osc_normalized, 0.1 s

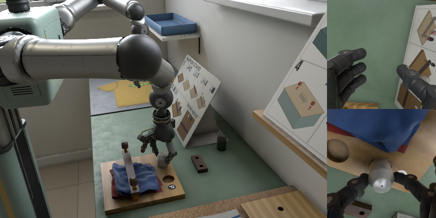R 449 -117 59, -3 6 -100, -59 80 7, 31, tips 0 -26 144, 23 82 144, 0 23 146, -23 82 143. L 425 299 192, 0 0 -100, 99 12 0, 46, tips 0 33 145, 23 -31 146, 0 -31 146, -23 -31 147. Base. Camera 377 -990 662, 9 90 -43, 99 -12 -6

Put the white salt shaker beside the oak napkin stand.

[0.000, 0.000, 0.000, 0.000, 0.000, 0.000, 0.74, 0.000, -0.028, 0.013, 0.000, 0.000, 0.000, 0.000, 0.041, 0.020, 0.000, 0.000, 0.000, 0.000, 0.000, 0.000, 0.000, 0.000, 0.000, 0.28, 0.000, 0.000, 0.000, 0.000, 0.000, 0.000, 0.000, 0.000, 0.000, 0.000, 0.000, 0.000, 0.000, 0.000, 0.000]
